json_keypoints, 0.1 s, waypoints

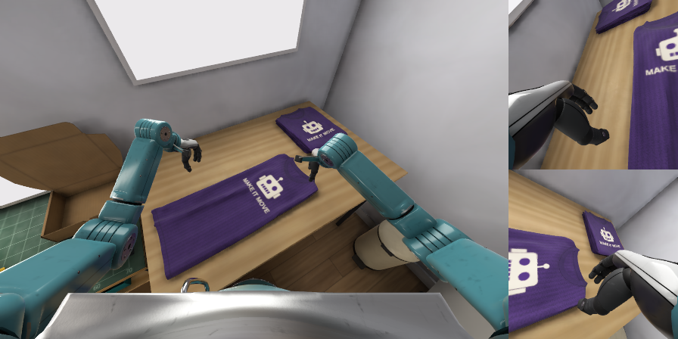R 504 -215 155, -9 3 -100, 95 -28 -9, 45, tips 15 17 124, 21 77 125, 4 77 125. L 548 238 155, -16 5 -99, -95 25 17, 45, tips 15 -17 125, 21 -77 125, 4 -77 126. Base. Head 0 52. Camera 122 0 664, 62 0 -79, 0 -100 0
{"right": {"points": [515.0, -218.9, 274.8, 473.4, -205.9, 158.3, 535.5, -224.2, 152.2], "thumb": [15.0, 17.0, 124.3], "index": [21.1, 77.0, 125.4], "middle": [3.7, 77.1, 125.5]}, "left": {"points": [566.9, 232.7, 273.0, 516.7, 246.4, 160.1, 578.9, 230.0, 149.3], "thumb": [15.3, -16.8, 124.7], "index": [21.1, -76.8, 125.3], "middle": [4.0, -77.1, 125.6]}, "base": [0.0, 0.0, 0.000], "head": [0.000, 0.908]}

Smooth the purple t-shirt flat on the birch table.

{"right": {"points": [486.6, -178.3, 269.7, 448.4, -160.7, 152.8, 507.2, -187.2, 147.4], "thumb": [15.0, 17.3, 124.3], "index": [21.1, 76.5, 125.4], "middle": [3.8, 76.5, 125.4]}, "left": {"points": [564.5, 211.5, 266.8, 519.8, 229.3, 152.2, 579.3, 205.3, 143.5], "thumb": [15.6, -17.2, 124.7], "index": [21.1, -77.2, 125.3], "middle": [4.1, -77.2, 125.6]}, "base": [0.3, 0.9, 0.000], "head": [0.004, 0.910]}
